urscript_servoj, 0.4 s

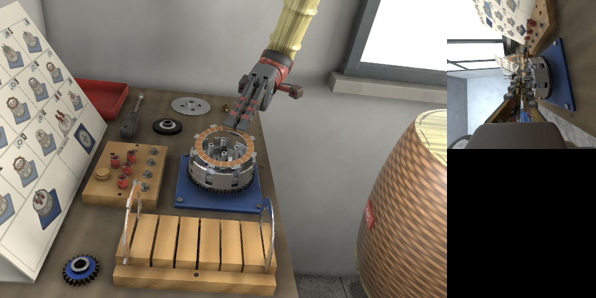R joints 38 42 34 90 61 85 -78, 489 -49 923, 17 97 -20, -3 -19 -98, 2. Torso joints 261. Base. Camera 432 551 1256, 11 -83 -55, -97 -20 12
servoj([0.6579, 0.7339, 0.5925, 1.5759, 1.0576, 1.4879, -1.3665])
rq_move(251)
set_torso([0.261])
set_base([0.000, 0.000, 0.0000])

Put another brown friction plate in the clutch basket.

servoj([0.6555, 0.7434, 0.5946, 1.5695, 1.0607, 1.4856, -1.3707])
rq_move(255)
set_base([0.000, 0.000, -0.0001])
